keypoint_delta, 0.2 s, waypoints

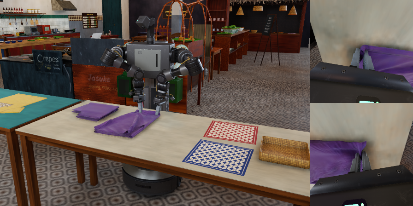R -105 672 2006, 9 98 -18, 43 13 89, 8. L 19 671 1946, -19 98 -5, -39 -12 -91, 11. Base. Camera 689, 0 29 96, 100 0 0

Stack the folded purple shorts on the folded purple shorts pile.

R499502496502501506498500498 L499502497502501504497500494
